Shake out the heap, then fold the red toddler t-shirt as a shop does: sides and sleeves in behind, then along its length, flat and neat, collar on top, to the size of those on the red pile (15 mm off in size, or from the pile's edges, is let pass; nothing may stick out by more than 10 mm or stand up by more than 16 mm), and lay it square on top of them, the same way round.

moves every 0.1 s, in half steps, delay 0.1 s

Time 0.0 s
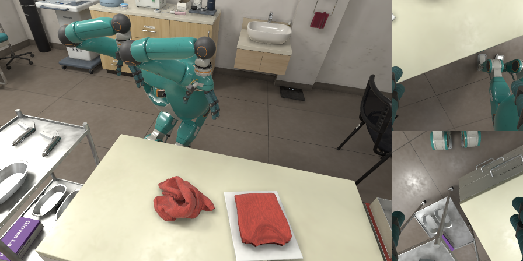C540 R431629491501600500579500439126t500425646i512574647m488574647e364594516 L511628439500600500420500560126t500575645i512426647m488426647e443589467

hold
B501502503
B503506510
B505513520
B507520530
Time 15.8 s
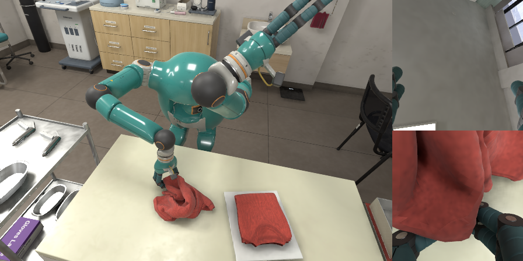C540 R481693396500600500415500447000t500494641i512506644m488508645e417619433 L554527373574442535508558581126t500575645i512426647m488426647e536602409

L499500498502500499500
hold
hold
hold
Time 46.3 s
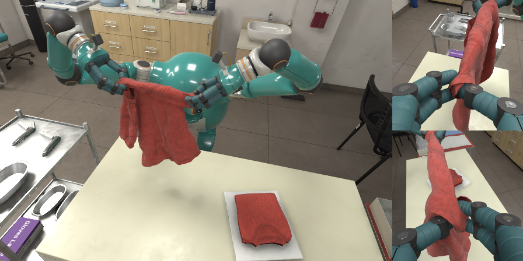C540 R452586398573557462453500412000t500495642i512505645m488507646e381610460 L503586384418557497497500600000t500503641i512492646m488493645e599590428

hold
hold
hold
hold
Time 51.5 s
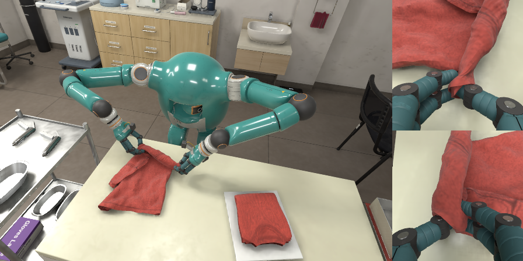C540 R450684431560578484469504405000t500495642i512505645m488507646e362636493 L493685409438578507512501599000t500502641i512492646m488493645e596609417

R501508510 L502508508
hold
hold
hold
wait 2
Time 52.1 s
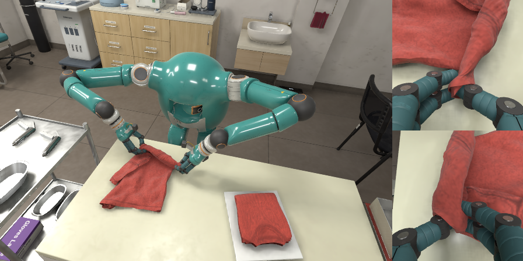C540 R450686434560579486471506405000t500495642i512505645m488507646e362637494 L494687411439579508513500599000t500502641i512492646m488493645e596609416

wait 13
Rt500517490i500486492m500483491 Lt500485491i500516491m500516492
Rt500503498i500499497m500496497 Lt500500498i500504496m500503497
Rt500486503i500514501m500512501 Lt500517504i500489500m500488501
Rt500480503i500518501m500517501 Lt500523505i500483501m500483502
Rt500479503i500518501m500518501 Lt500523505i500482502m500483502
Rt500489502i500510501m500510501 Lt500511502i500490501m500491501
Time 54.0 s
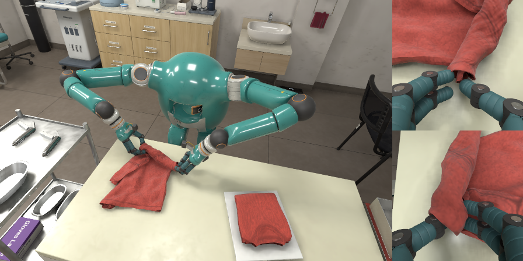C540 R450686434560579486471506405014t500484644i512516646m488515646e362637494 L494687411439579508513500599014t500515644i512485646m488484646e596609416

Rt500497501i500503501m500503501 Lt500503500i500497500
hold
Rm500499500
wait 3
R472466510t500497500i500503500m500503500e494450531 L529466498t500504500i500497500m500497500
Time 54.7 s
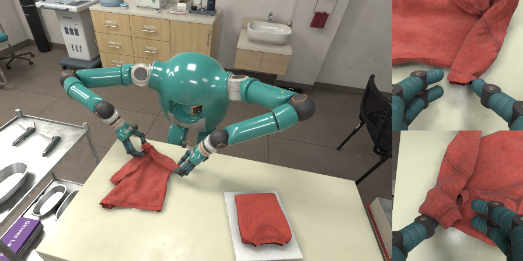C540 R450686434560579486471506405033t500474646i512524647m488524647e362637494 L494687411439579508513500599033t500526645i512475646m488475647e596609416

R446432515500502500500m500504500 L557432494i500496500m500496500
R452424507503508503500t500494500i500507500m500507500 L554424493501494496500t500506500i500494500m500494500
R470436490508514506500t500497500i500503500m500503500 L536434488504486491500t500503500i500496500m500496500
R477442477511522509500t500496500i500504500m500504500 L522442481509478487500t500503500i500496500m500496500e510470522
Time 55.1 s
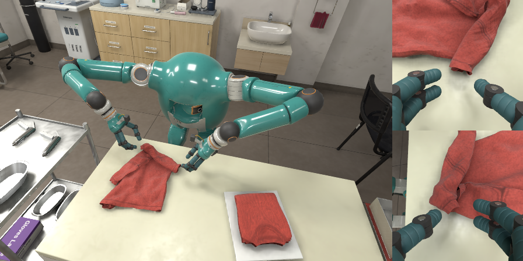C540 R442674436559580485468506405040t500471646i512528647m488528647e361624503 L502675410439579507511500599041t500530645i512472647m488472647e606607425

R480444474513528511500t500497500 L517444481510474485500t500502500e500468515
R482446474513528511500 L513444482508472483500t500502500e492468509
R482448472512528511500i500502500m500502500 L511446480508472483500t500502500i500499500m500499500e489470505
R481450468512530513500t500499500 L507450479510472483500i500499500
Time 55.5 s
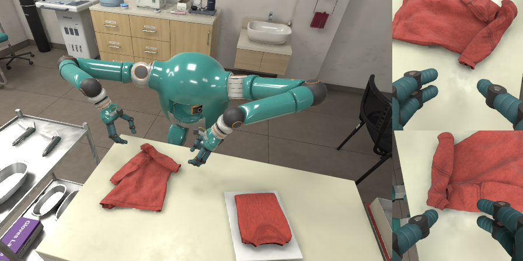C540 R437662430550585483450512414047t500467646i512531647m488531647e362622498 L507663406447585502492493599048t500533645i512468647m488468647e607600428

R482454468514530513500t500499500 L504452476510472483500i500499500m500499500
R482458466513530511500 L498456471508472483500t500501500i500499500
R481460464512530511500t500499500i500501500m500501500 L493458469508472485500t500501500i500499500m500498500e466482483
R481464462512528513500t500499500 L486462466508472485500i500499500m500499500e458486477
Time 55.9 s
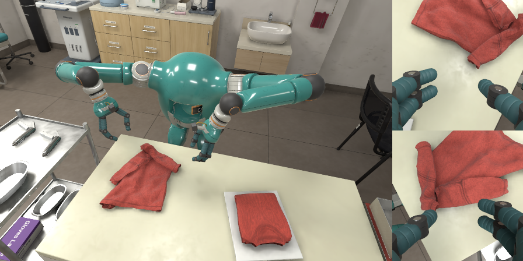C540 R433652423538591482431514429049t500466646i512533647m488533647e364623487 L508652401459591498470488595050t500534645i512467647m488467647e602594427

R482470459514528513500t500498500i500502500m500502500 L481468464510470485500t500501500i500498500m500499500e447482474
R482476457513530511500 L471472458508472485500t500501500i500499500m500499500
R484480459512528511500t500499500 L467478457508474485500
R490490474507516509500 L478490475506484490500
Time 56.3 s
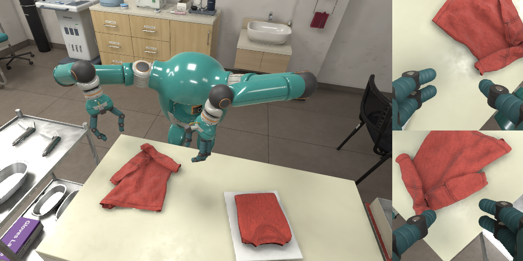C540 R429645414526595485416514447052t500465646i512534647m488534647e369621475 L504645392470595497449486585052t500535645i512466646m488466647e591590422

R497496490 L493498491
hold
L501498502498500501500
L500500500
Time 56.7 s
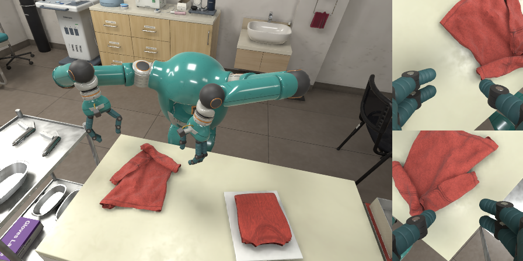C540 R427643411521597486412512454053t500465646i512534647m488534647e371620470 L502643389474597497442487580052t500535645i512466646m488466647e585589420

hold
hold
R499512484500510500500 L493508491502486499500
R498522465501520502500 L487518483501472498500
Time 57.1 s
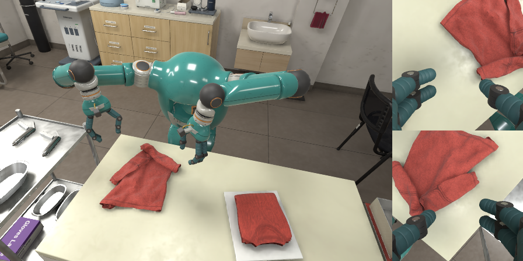C540 R427643411521597486412512454053t500465646i512534647m488534647e371620470 L501643389474597497441487580052t500535645i512466646m488466647e585589420

R501526458501524502500 L482522480501468498500
R501524460501522502500 L482520482502468499500
R502524462501522504500 L484520482502468499500
R501524460501524504500 L484520482501468498500
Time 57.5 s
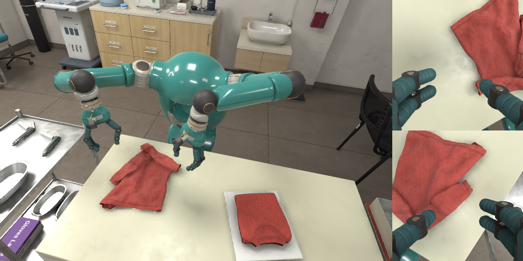C540 R427649402517597484405511470053t500465646i512534647m488534647e374622466 L498648384477597492423487563052t500535645i512466646m488466647e580588418

R501526460501524502500 L482522480501468498500e470492496
R501524460501522502500 L482522480499468498500
R499524461501522502500 L484518482499468498500
R501524460499522502500 L484518482501468498500
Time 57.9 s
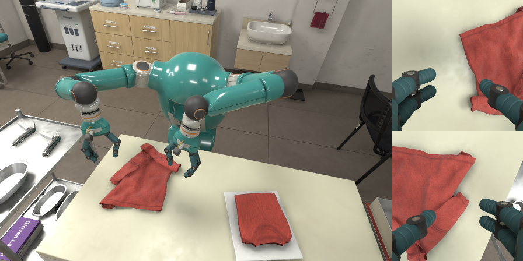C540 R427655393512598483401510488053t500465646i512534647m488534647e377625460 L494652380481597488410488542052t500535645i512466646m488466647e574587417

R502526462499524504500e519498478 L482522482502468499500
R502524462501524504500e522500475 L482522482502468499500
R501524460501522502500 L484520482501468498500
R501524460501522502500 L484520480501468498500
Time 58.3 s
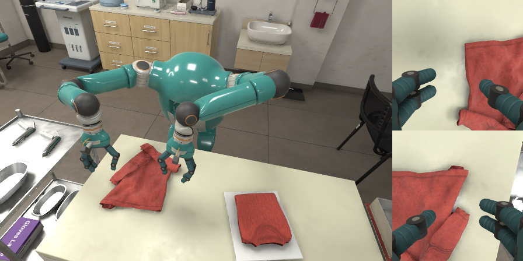C540 R427660385506598482400508506053t500465646i512534647m488534647e382625455 L491657376486598485402488518052t500535645i512466646m488466647e567587415

R499524461501522504500 L482520480501468498500
R501524460501522504500 L482522482501468498500
R501524460501524502500 L482520482501470498500
R501526460501524502500 L484520480500470500500
